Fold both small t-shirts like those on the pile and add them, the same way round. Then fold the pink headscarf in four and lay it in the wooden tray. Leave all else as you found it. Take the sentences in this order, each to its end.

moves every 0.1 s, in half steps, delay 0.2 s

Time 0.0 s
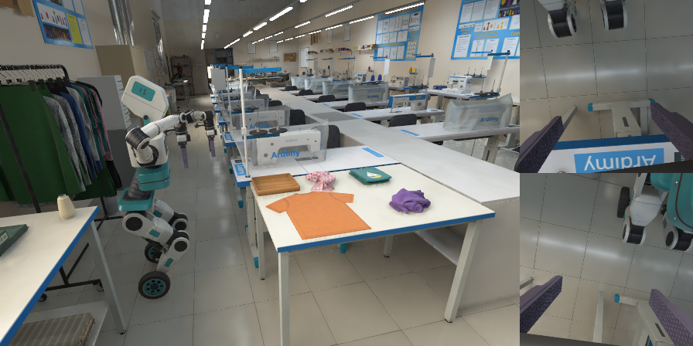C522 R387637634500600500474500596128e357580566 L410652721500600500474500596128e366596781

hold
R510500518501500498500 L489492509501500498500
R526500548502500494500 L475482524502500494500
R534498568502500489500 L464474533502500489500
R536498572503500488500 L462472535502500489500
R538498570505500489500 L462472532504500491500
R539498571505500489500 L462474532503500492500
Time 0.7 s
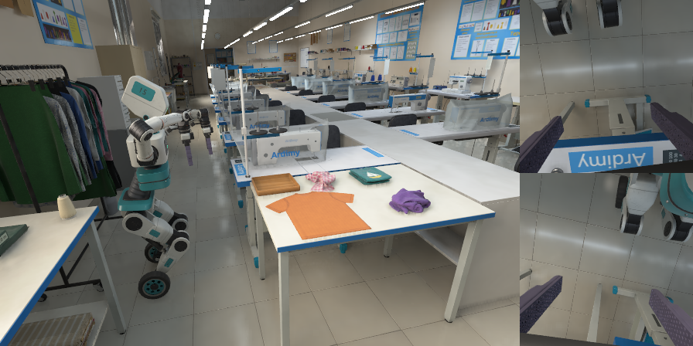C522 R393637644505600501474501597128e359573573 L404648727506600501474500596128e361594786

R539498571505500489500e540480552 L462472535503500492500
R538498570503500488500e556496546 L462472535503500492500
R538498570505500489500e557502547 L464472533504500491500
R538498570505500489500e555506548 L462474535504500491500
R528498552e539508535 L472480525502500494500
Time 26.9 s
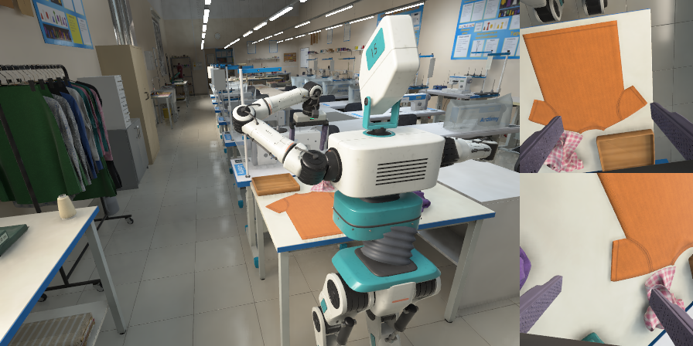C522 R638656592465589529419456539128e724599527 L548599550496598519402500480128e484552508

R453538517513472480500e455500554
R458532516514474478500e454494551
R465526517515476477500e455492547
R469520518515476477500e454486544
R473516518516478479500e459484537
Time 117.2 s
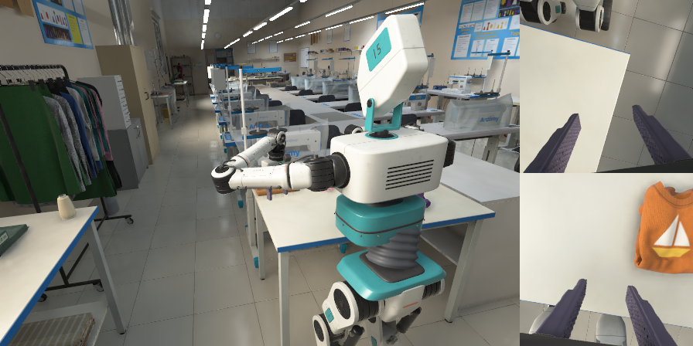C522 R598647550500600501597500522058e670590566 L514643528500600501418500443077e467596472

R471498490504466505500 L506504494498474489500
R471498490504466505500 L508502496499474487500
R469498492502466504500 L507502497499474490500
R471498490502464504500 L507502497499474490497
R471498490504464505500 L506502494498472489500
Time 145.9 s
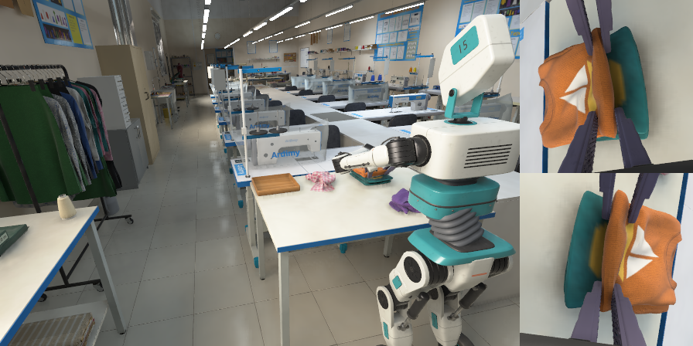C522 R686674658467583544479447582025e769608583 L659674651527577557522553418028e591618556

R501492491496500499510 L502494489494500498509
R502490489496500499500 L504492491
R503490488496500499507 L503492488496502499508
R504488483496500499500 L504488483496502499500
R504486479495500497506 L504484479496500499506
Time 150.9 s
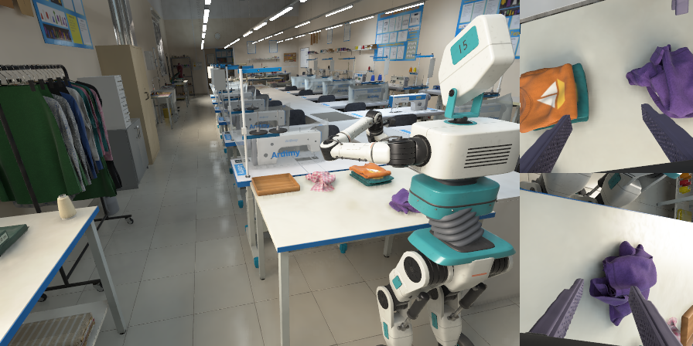C522 R725665579433572485427432500066e816591535 L658634610535590527524519405102e576599553

hold
hold
hold
hold
hold
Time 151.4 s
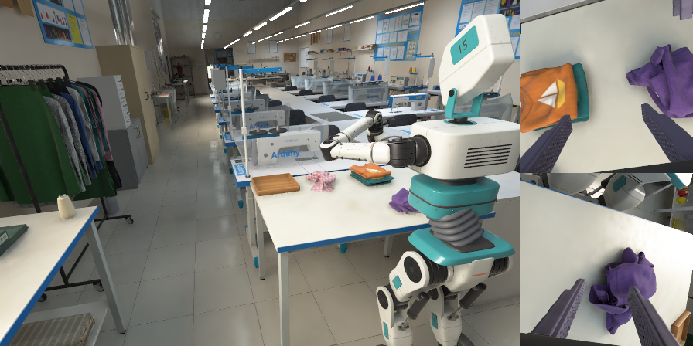C522 R724668577430570484430429493063e816591535 L658634610535590527524519405102e576599553

R501498498489510498500
R501500496479522496500
R501500496474526495500
R502500494473526494497
R501500496474524495500
R501500496476524493500
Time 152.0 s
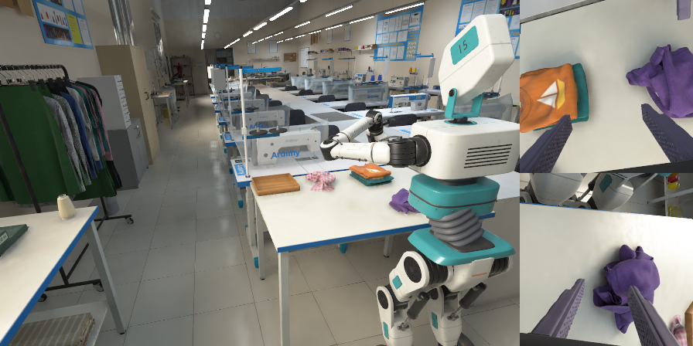C522 R724668576430570484429431511063e817591535 L658634610535590527524519405102e576599553

R501502496476526493496
R501500496474526495500
R501500496474524495500
R499502497476524493500
R501502496477524495500
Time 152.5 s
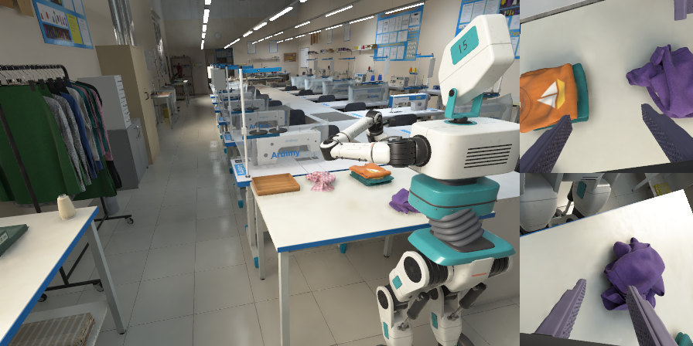C522 R725668575430570484433444548059e817590534 L658634610535590527524519405102e576599553

R501500496476524496497
R499500497474526495500
R498502496474526495500
R499502494476524493500
R501500496476524493500
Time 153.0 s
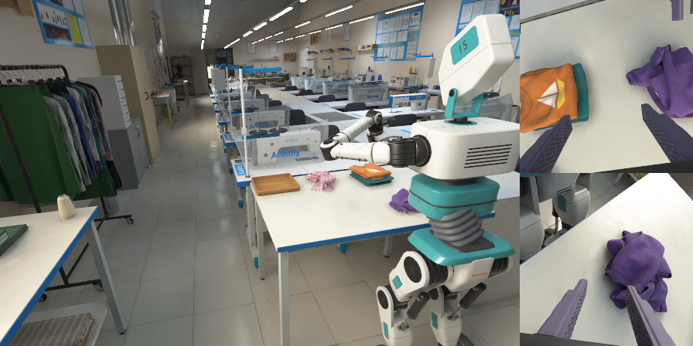C522 R725669574430570484445462574056e817590533 L658634610535590527524519405102e576599553

R499500497474524495500
R499502497474524495496
R499502494476526496500
R499500494477526495495
R499500497476524493500
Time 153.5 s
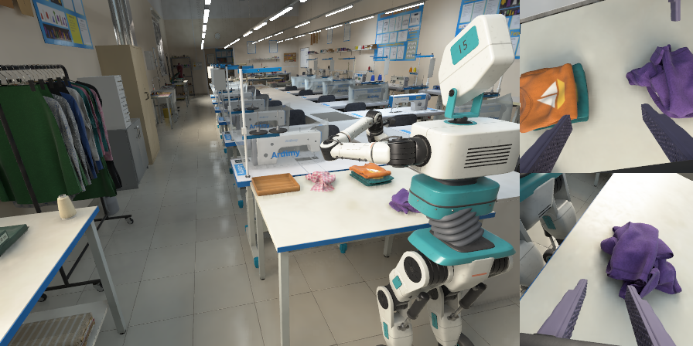C522 R724669573430570484463484592056e817590533 L658634610535590527524519405102e576599553

R499502497474524495500
R499502497475526498500
R499502497477526499500
R498502496476526501500
R497502498474526502500
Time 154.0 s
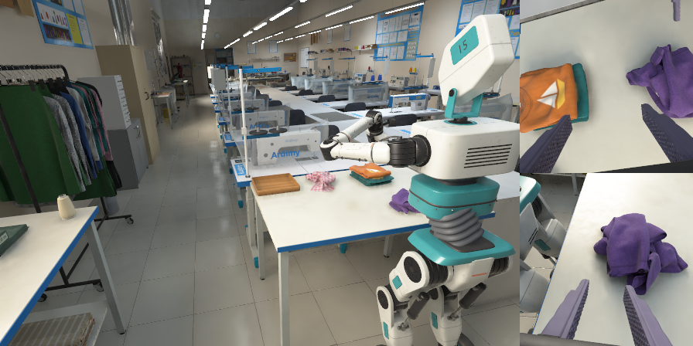C522 R724669572429569485487509599051e817589532 L658634610535590527524519405102e576599553

R498504499477526502500
R498504496477526502500
R496504495476526503500
R497506498476526503497
R497508498477528502500
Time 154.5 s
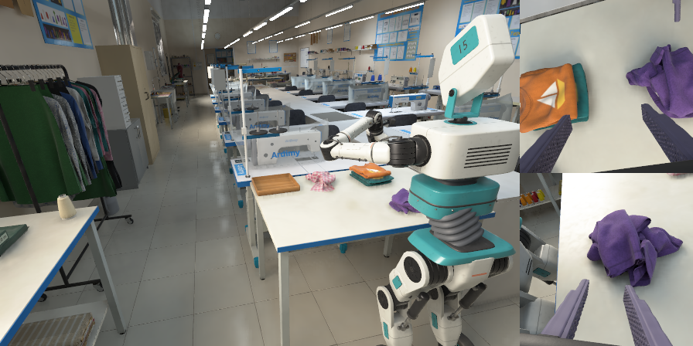C522 R723670571424564488511531594051e818589531 L658634610535590527524519405102e576599553

R497508498477528502500
R497508498476526503500
R497508498476526503500
R496508499477526502500
R497510498477526502500
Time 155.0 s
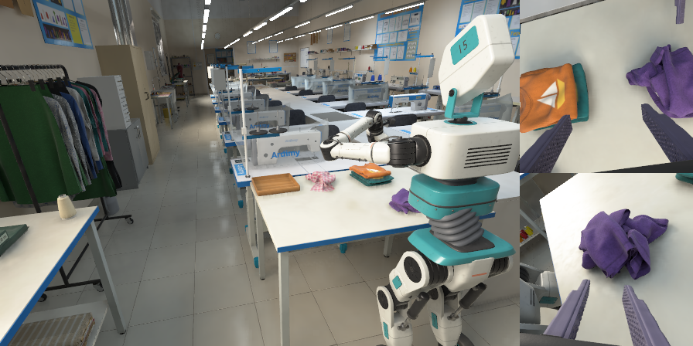C522 R723672570421560493531550581048e818588530 L658634610535590527524519405102e576599553

R495510497477526502500
R494508498477526502500
R496508499476526503500
R496510499476528503500
R494510498477528502500
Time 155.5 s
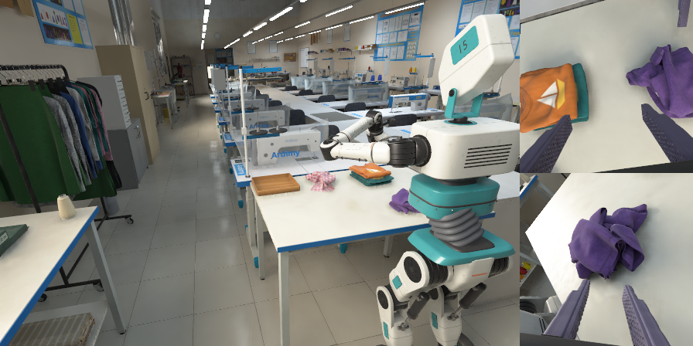C522 R721675570418558501549568554048e818588529 L658634610535590527524519405102e576599553

R494508498477526502500
R494508498476526503500
R494508498476526503500
R494508498477526502500
R493506500477526502497
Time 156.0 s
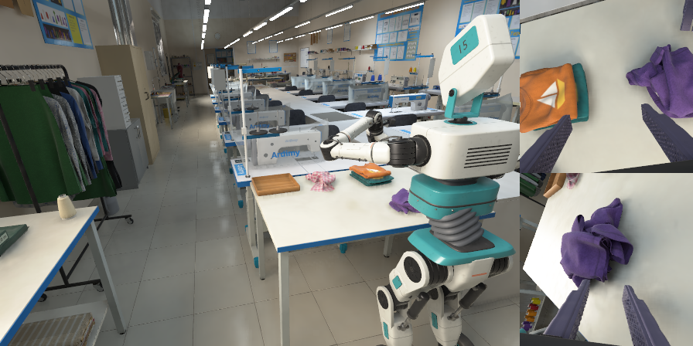C522 R720677569418557508557578527048e818588529 L658634610535590527524519405102e576599553

R492506502477528502500
R490506501477526502500
R488504500483518503500
R487502501492510502500
R481504504
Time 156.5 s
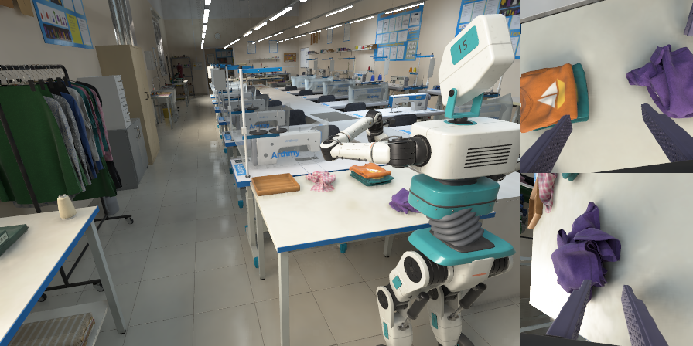C522 R718679569420558516558581494045e818589529 L658634610535590527524519405102e576599553

R472502506
R467502507500500500500
R463502509
R460502510e487520537
R463502509e485510545
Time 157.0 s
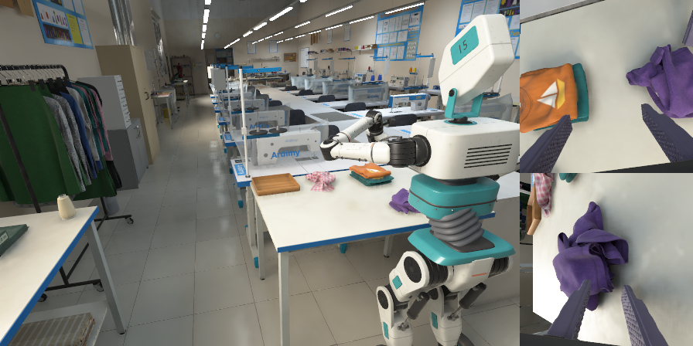C522 R710680571420558517557581488045e817593532 L658634610535590527524519405102e576599553

R477500506
R493500503 L500500500
hold
hold
hold
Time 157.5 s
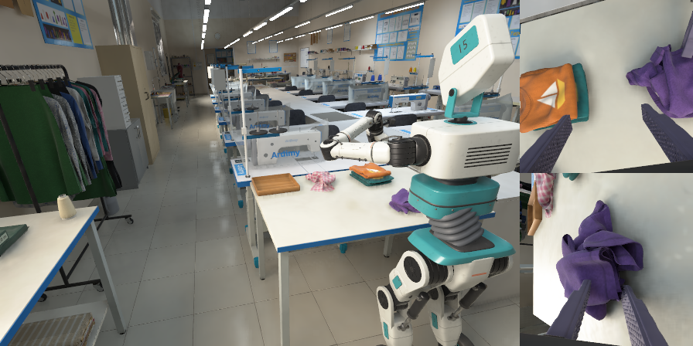C522 R704680572420558517557581488045e814596540 L658634610535590527524519405102e576599553

R500500500500500500492
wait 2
R500500500500500500493
R500500500500500500490
hold
R500500500500500500510
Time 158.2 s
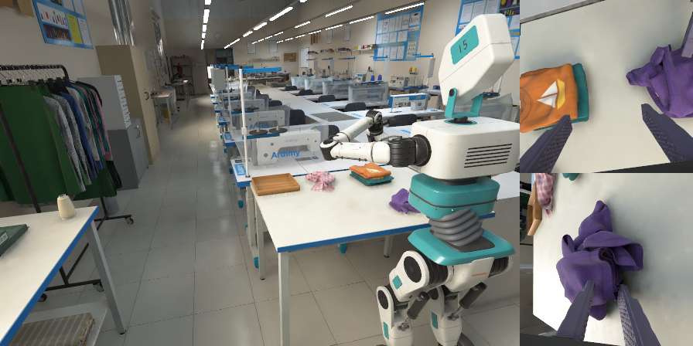C522 R704680572420558517557581488034e814596540 L658634610535590527524519405102e576599553

hold
hold
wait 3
R500500500500500500490
hold
hold
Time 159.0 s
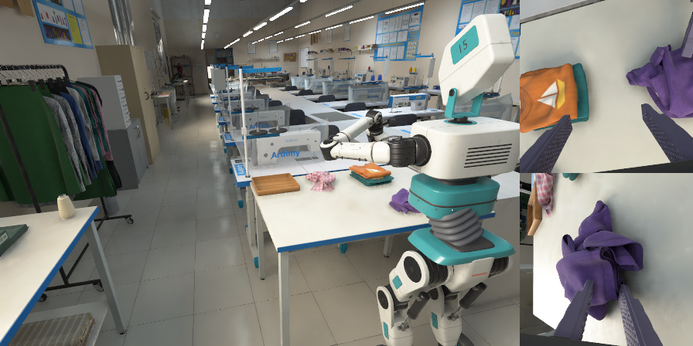C522 R704680572420558517557581488037e814596540 L658634610535590527524519405102e576599553

hold
hold
hold
R500500500500500500490
hold
hold
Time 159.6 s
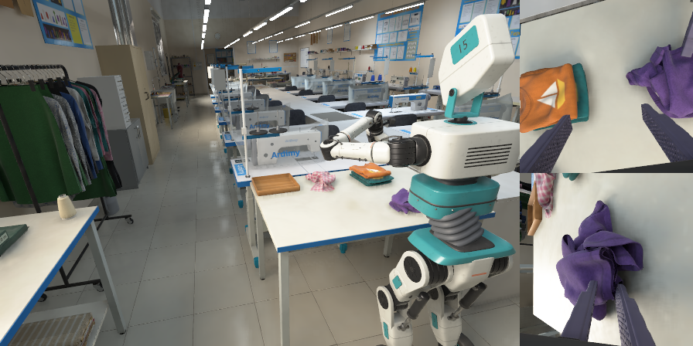C522 R704680572420558517557581488018e814596540 L658634610535590527524519405102e576599553

hold
R500500500500500500491
hold
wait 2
R500500500500500500495
hold
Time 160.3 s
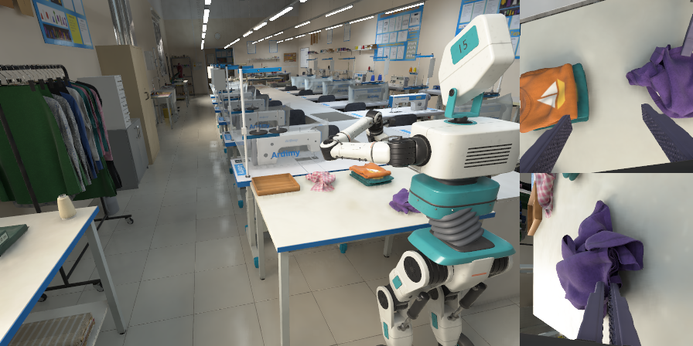C522 R704680572420558517557581488007e814596540 L658634610535590527524519405102e576599553

hold
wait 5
R506482487
R513468473
R516474465500494500500
R515484459500486500500
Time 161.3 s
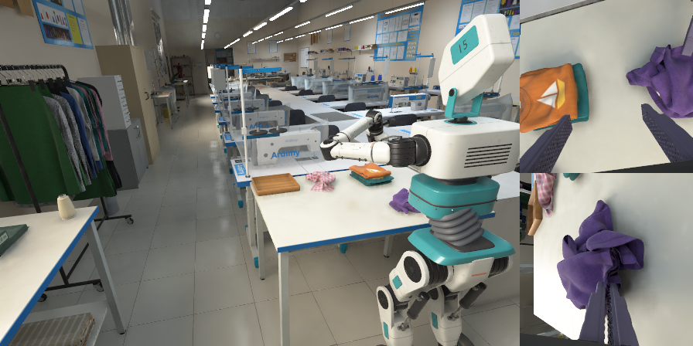C522 R704680572420558517557581488005e815595539 L658634610535590527524519405102e576599553

R517490456500480500500
R520494456500476500500
R521496449499474502500
R522498452499476502500
R514498471500486500500
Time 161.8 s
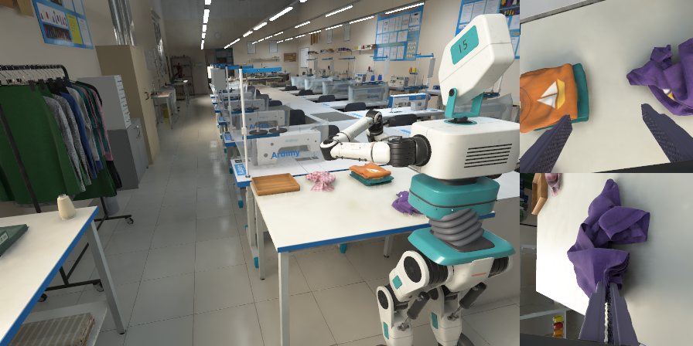C522 R710674560419558507558581496005e818589529 L658634610535590527524519405102e576599553

R505500489
hold
hold
hold
hold
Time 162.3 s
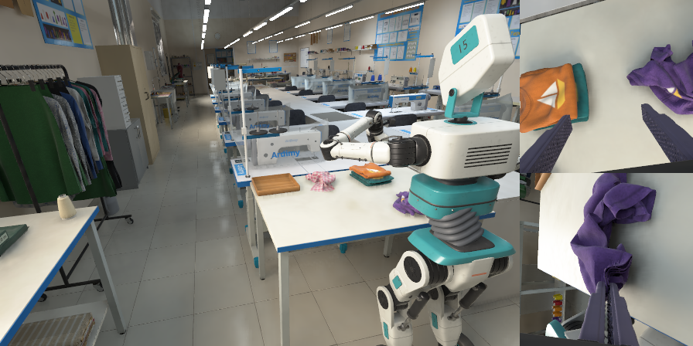C522 R713674553419558497558581502005e819587526 L658634610535590527524519405102e576599553

R495478511508490498500 L478490486501502491497
R490456519517480499500 L457480471502502479496
R487446523520478499500 L445478466502502475500
R487446523522478500500 L450478467501504477500
R489446524522478500500 L454478468501504477497
R487444523522478500500 L456478469501504477495
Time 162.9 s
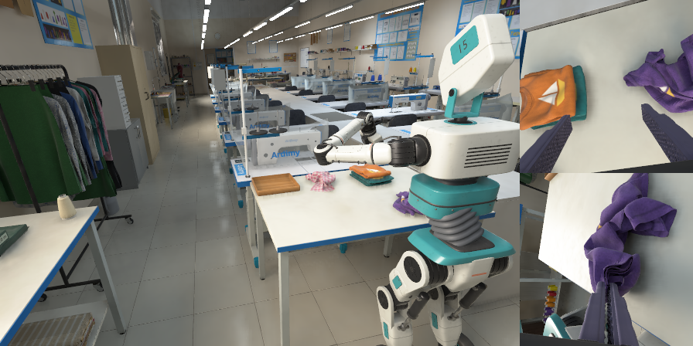C522 R711666557420559494558580517005e819586526 L651630605546584528525517405099e566602543

R486442522522478500500 L457478471501504477500
R487442523521480502500 L461478472501504477500
R486442524519478500500 L466476475501502477500
R485440523520478499500 L469476477501502477496
R485440523522478500500 L474478478501504477500
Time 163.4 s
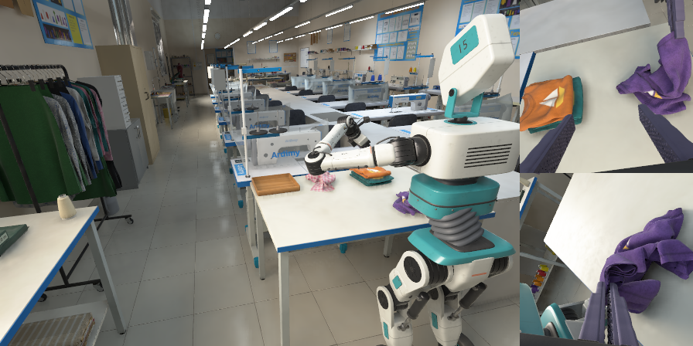C522 R708650563422561490552573544005e818586527 L639624597565571527526513404093e554604522

R485438523522478500500 L475478479501504477500
R486436524521480502500 L479476481502502479500
R486436524521480502500 L482476483499502483497
R486436524520478499500 L483478482501502484500
R485434523520478499500 L485480483501502484500
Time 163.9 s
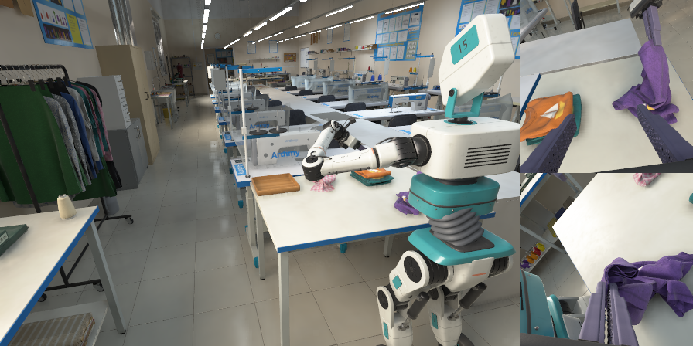C522 R704633570425564487541562567005e816587536 L631617591579555527526510404089e549603507

R485432523522478500500e481486547 L485480483501502484500e500496486
R485432523522478500500e479480546 L484478485501502484500e496494473
R483432525520478499500 L485478483501502484500e494484472
R483432525519480500500 L487478484501502484496e497488476
R483430525521480502500 L487478484501502484500e498492477
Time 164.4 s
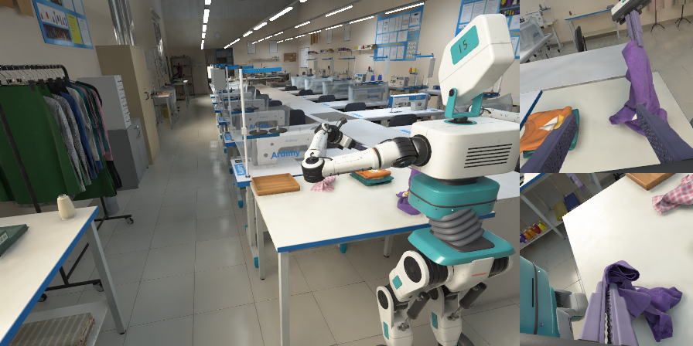C522 R701617575428568485527548584004e811584549 L627612586586544526525507403086e547601499

R483428525522478500500 L488480485501502484495e497486479
R483426525522478500500 L490480486501502484500
R483426525522480500500 L489478488501502484500
R483424525520480499500 L492478487500502486500
R483424525520478499500 L493478488501502484497
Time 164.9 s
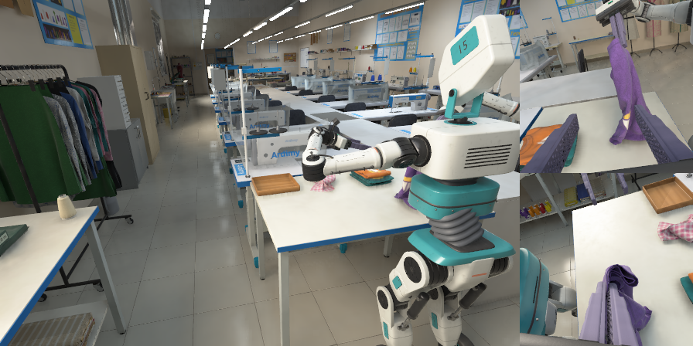C522 R696595583432571484507528596004e802578562 L623605582593528525525504403081e546597492

R481422526522478500500 L494480491501504484500
R481422526522480500500e450450529 L496480492501502484500
R482422524522480500500 L498478492501502484500
R483426522520480499500 L499480490502502487500
R490454515513488499500 L501488496501502491500
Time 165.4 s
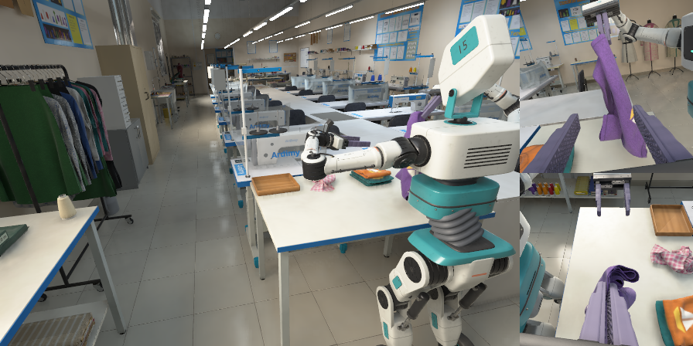C522 R691574590436575485487509599004e788567573 L621599579596514523523501403078e546594489

hold
hold
R502500501
hold
hold
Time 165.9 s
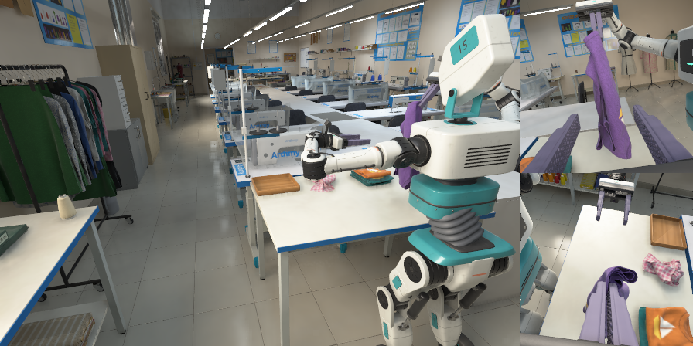C522 R689563593438577486478500597004e781561576 L622596578597507522522500402078e546594489

hold
hold
hold
hold
hold
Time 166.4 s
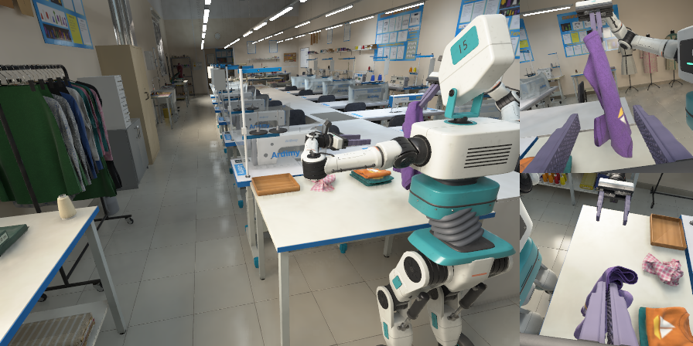C522 R689563593438577486478500598004e781561576 L622596578597507522522500402078e546594489

hold
hold
hold
hold
hold
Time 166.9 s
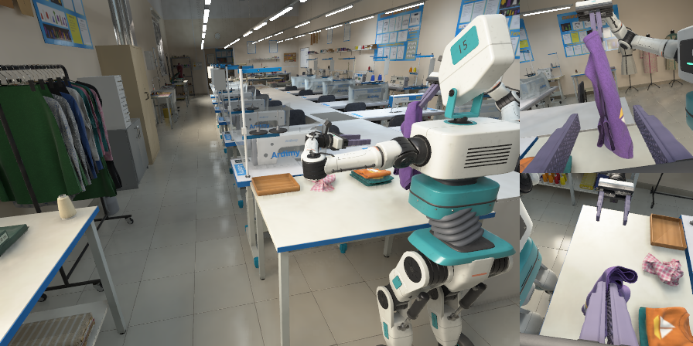C522 R689563593438577486478500598004e781561576 L621596578597507522522500402078e546594489

hold
hold
hold
hold
hold
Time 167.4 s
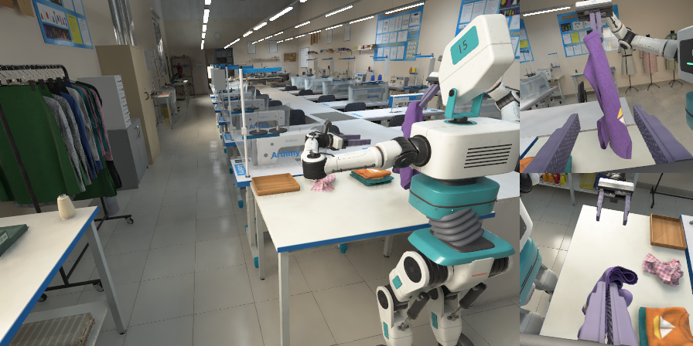C522 R689563593438577486478500598004e781561576 L621596578597507522522500402078e546594489

hold
hold
hold
hold
hold
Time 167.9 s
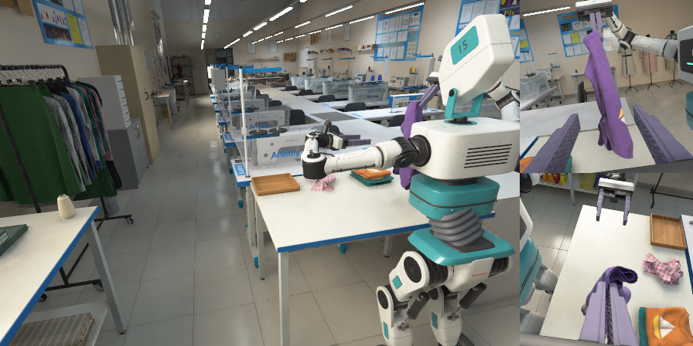C522 R689563593438577486478500598004e781561576 L621596578597507522522500402078e546594489

hold
hold
hold
hold
hold
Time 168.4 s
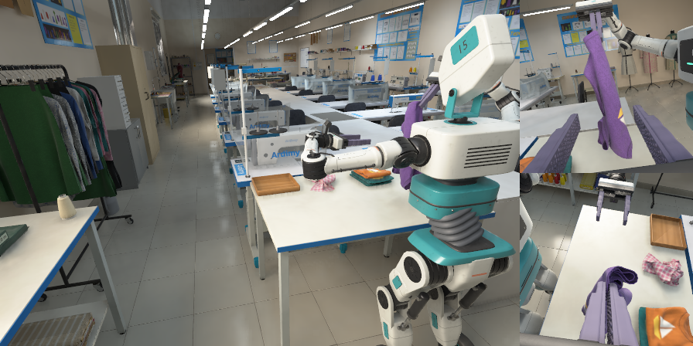C522 R689563593438577486478500598004e781561576 L621596578597507522522500402078e546594489

hold
hold
hold
hold
hold
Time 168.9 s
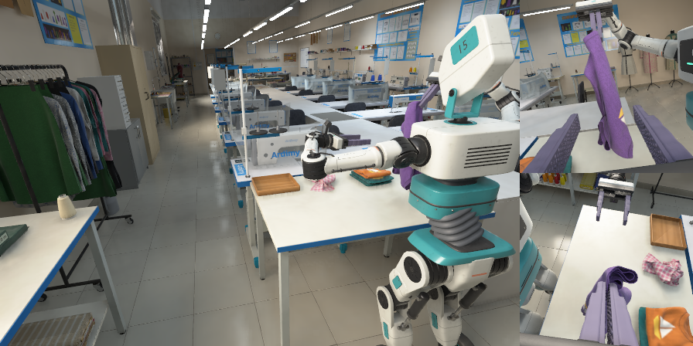C522 R689563593438577486478500598004e781561576 L621596578597507522522500402078e546594489

R496496507502510501500 L508494506500496500497
R494492513502522501500 L515488510500494500500
R496492514500526500500 L518486512500492500500
R495492516499524502500 L518486512500492500500
R495492516501524503500 L518486512500492500496
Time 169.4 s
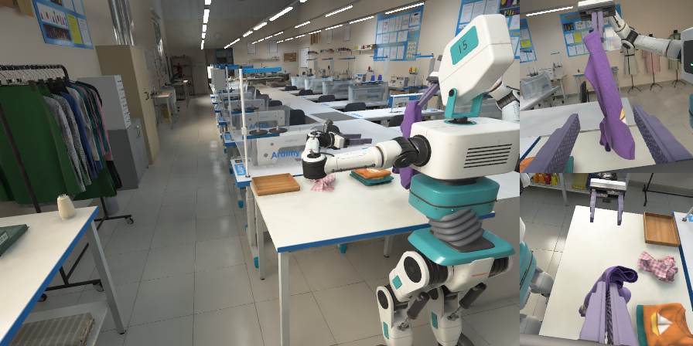C522 R688563595437577491486499599004e782560575 L623595579597507524524500403078e546594489

R496492517502526501500 L520486513500492500495
R495490516502526501500 L520486513500492500500
R495492516500526500500 L518488512501492498500
R495492516500526500500 L518488512501492498500
R495492516500526500500 L518488512500492500496
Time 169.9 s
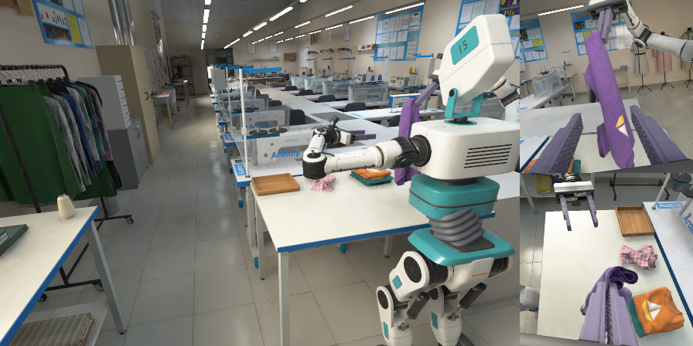C522 R687560599436576507510499600004e783557573 L629591582595507531531500405070e546594489

R497492515502526501500 L518486512500492500500
R497492515502526501500 L518486512500492500500
R497492515500526500500 L518488512500494500500
R496492514500526500500 L518488512500494500497
R495492516500524500500e494478491 L518486512500492500500
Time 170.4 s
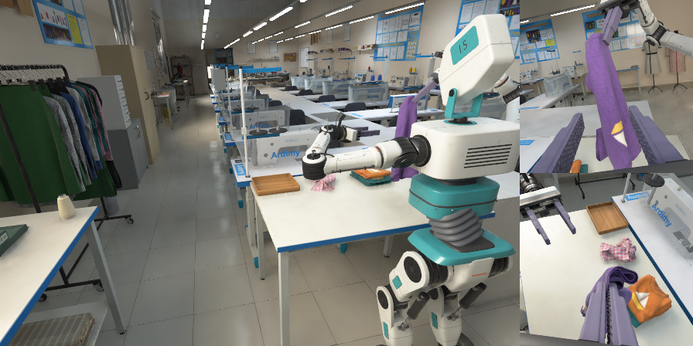C522 R685558603439576523534499594004e783553571 L634588586592507538538500408066e546595490

R497492515500524500500e492476490 L518486512500492500500
R499492516502526501500 L518488512500492500500
R497492515502526501500 L518488512500492500496
R497490515500526500500 L518486512500492500500
R497492515500526500500 L519486510500494500500
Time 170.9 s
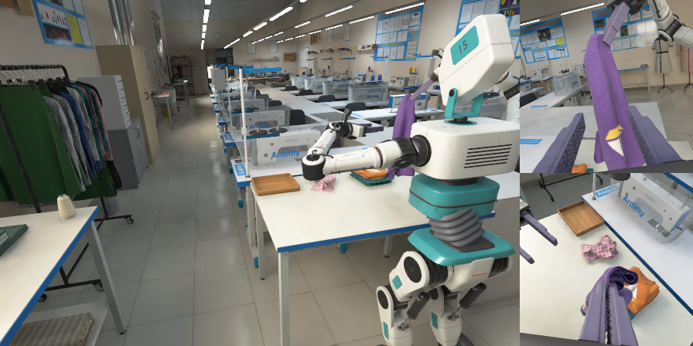C522 R684556607446576536556500583004e781548569 L639584589589507544544500410063e546597494

R498492513500526500500 L518488512500492500500
R498492513500526500500 L518486512500492500497
R498492513502526501500 L518486512500492500500
R498492513502524501500 L518486512500492500500
R498492513500524500500 L519486510500494500500
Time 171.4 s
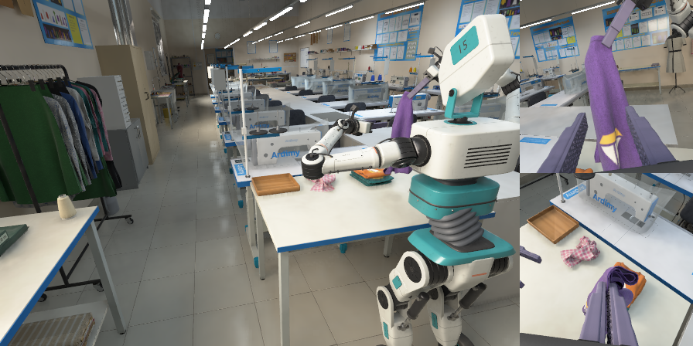C522 R684554611457576548574500567004e776542568 L644581593586507550551500414056e546597498

R498492513500526500500 L517486511500494500496
R498492513501526498500 L517488511500492500500
R500492512501526498500 L519488510501492498500
R498492513502526501500 L519488510500492500500
R500492512502524501500 L517488511500494500500
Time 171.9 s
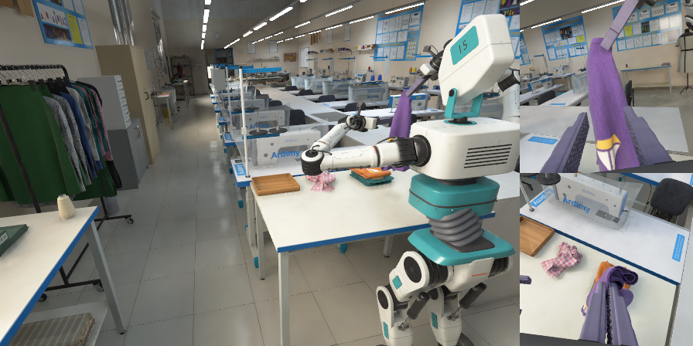C522 R683552615470576557588499547004e769536567 L649577596582507556556500417052e547595504

R500494507500514500500 L510490507
L502496501500498500500
L500500500
hold
hold
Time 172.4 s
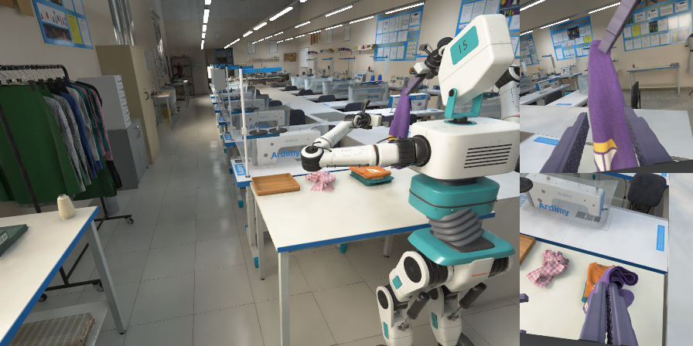C522 R683551618479576561595500532004e763533566 L653574598580507560560500420052e547593508

hold
hold
hold
hold
hold
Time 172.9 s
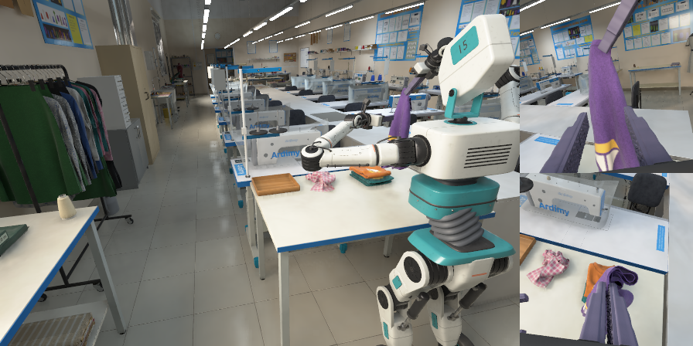C522 R683551617479576561595499533004e764533566 L653574598580507560560501420052e547593508

hold
hold
hold
hold
hold
